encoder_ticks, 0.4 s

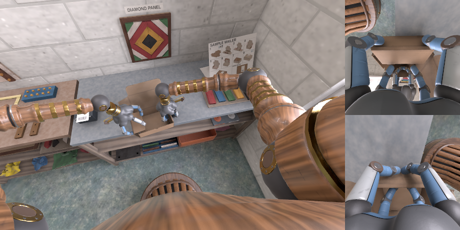R joints 35 67 -112 102 60 -81 -66, 580 -99 851, 1 -10 -99, -79 61 -7, 16, tips 0 -21 174, 14 -7 172, -4 15 171, -15 5 170. L joints 52 81 -122 115 74 -42 -64, 554 112 905, 5 -41 -91, 64 71 -29, 112, tips 0 80 179, 76 1 179, 0 -51 179, -51 0 179. Torso joints 465. Base. Camera 102 -14 1693, 49 -11 -86, -22 -97 0
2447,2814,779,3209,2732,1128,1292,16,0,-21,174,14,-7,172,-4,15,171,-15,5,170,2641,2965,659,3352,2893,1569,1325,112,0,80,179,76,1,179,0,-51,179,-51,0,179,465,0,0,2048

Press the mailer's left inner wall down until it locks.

2440,2812,775,3204,2729,1126,1293,2,0,-5,163,-1,8,162,0,-7,156,7,-5,153,2644,2961,660,3349,2900,1575,1315,93,0,76,179,72,0,179,0,-35,178,-36,0,178,465,0,0,2048
